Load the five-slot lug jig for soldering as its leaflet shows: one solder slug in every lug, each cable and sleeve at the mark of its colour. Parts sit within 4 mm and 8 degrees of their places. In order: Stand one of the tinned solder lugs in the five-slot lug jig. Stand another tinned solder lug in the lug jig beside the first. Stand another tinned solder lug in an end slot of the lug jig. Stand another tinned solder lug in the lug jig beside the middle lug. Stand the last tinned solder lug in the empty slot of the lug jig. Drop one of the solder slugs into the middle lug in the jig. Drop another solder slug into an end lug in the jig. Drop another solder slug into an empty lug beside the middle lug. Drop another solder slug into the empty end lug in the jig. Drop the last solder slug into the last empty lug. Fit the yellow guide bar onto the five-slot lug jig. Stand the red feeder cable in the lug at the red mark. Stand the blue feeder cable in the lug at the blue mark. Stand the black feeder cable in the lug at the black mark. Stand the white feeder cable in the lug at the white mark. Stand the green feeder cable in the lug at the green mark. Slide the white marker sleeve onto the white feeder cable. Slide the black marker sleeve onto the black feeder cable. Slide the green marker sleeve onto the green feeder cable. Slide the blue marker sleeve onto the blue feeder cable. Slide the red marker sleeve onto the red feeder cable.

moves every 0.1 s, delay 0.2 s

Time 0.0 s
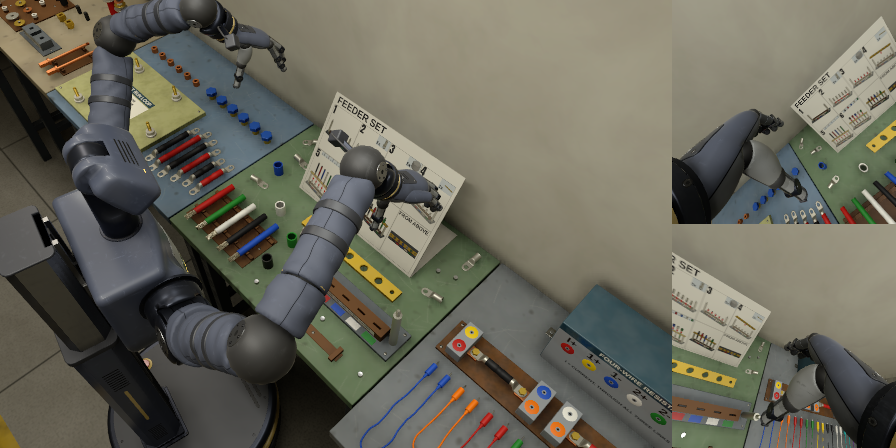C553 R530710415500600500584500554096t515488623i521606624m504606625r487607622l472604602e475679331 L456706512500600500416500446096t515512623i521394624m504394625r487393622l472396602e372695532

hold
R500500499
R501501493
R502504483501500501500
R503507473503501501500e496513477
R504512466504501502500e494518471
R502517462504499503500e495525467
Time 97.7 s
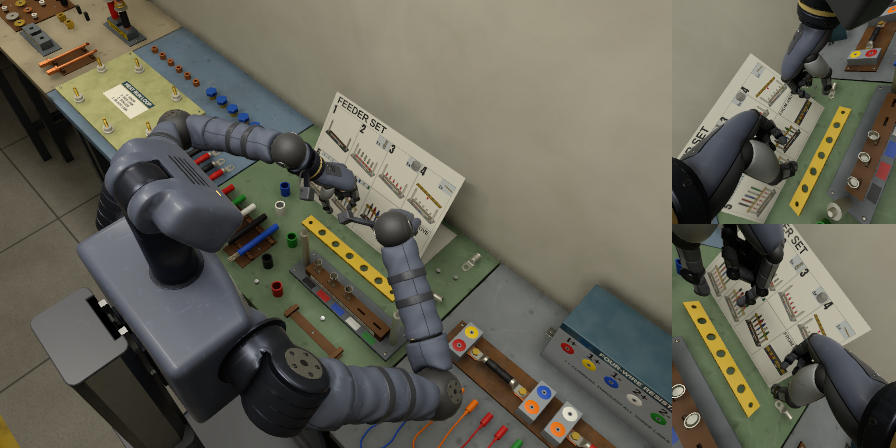C553 R530765437500600500530500596015t515526625i515568626m506543574r490540566l478539559e545750343 L501755455500600500403500478018t515476625i515430625m507456574r490460566l478461560e407726486

hold
hold
hold
R500493496500496498500 B500500500
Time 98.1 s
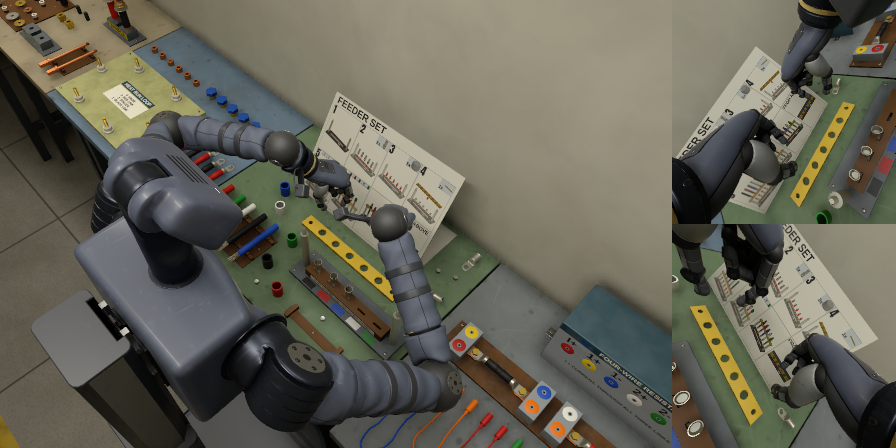C553 R529765438500600500528500596015t515526625i515568626m506543574r490540566l478539559e546750345 L499755456500600500403500476018t515476625i515430625m507456574r490460566l478461560e405726485

R501484492501492496500
R508476489502487493500
R516473488502482491500
R529476492502478489500
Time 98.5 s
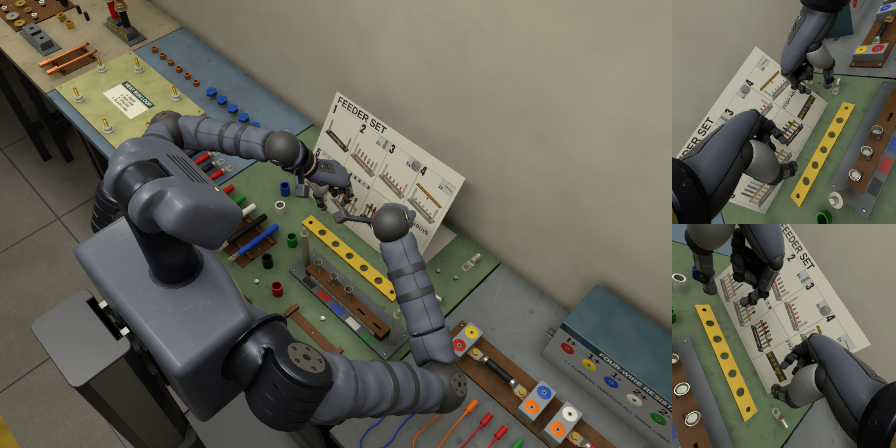C553 R531757435508600503513496599015t515526625i515568626m506543574r490540566l478539559e549747343 L499755456500600500403500476018t515476625i515430625m507456574r490460566l478461560e405726485

R540485498502475488500
R546496504503473487500
R549506509503472487500
R550515512503473486500
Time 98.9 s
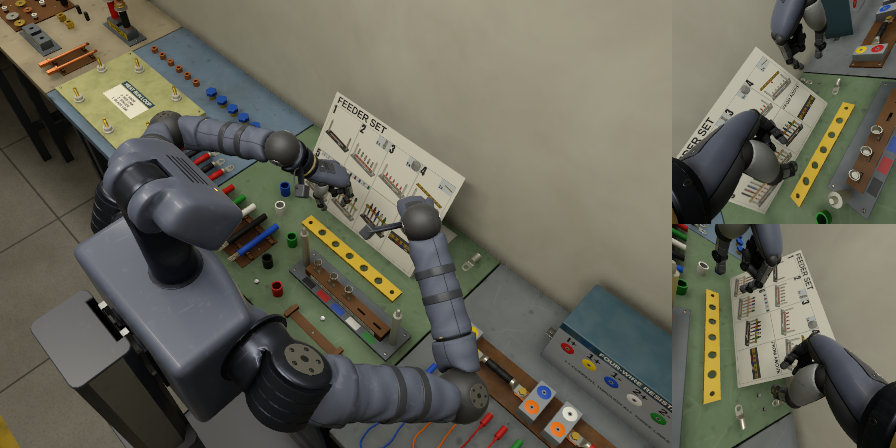C553 R547752435521597510480494598015t515526625i515568626m506543574r490540566l478539559e555738335 L499755456500600500403500476018t515476625i515430625m507456574r490460566l478461560e405726485

R549521513503474487500
R544524513503478489500
R537524513503483491500
R529523511502488493500
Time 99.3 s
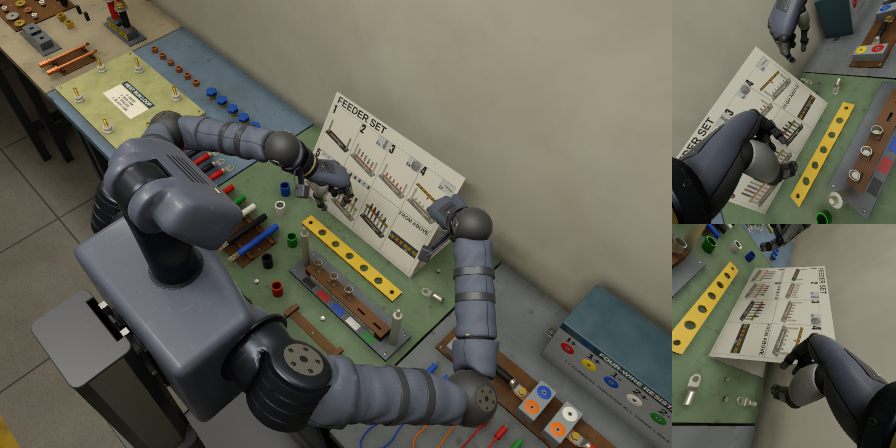C553 R568760441531592524445497583015t515526625i515568626m506543574r490540566l478539559e557736335 L499755456500600500403500476018t515476625i515430625m507456574r490460566l478461560e405726485

R524521509501492495500
R522523508500496497500
R521526509
R522533509
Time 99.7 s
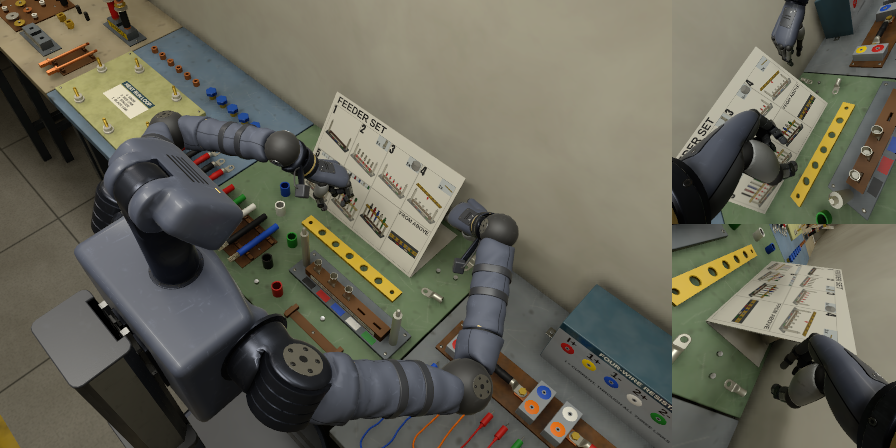C553 R579770445534589530434500575015t515526625i515568626m506543574r490540566l478539559e555737341 L499755456500600500403500476018t515476625i515430625m507456574r490460566l478461560e405726485

R521539509
R515541507
R508537504
R504529501
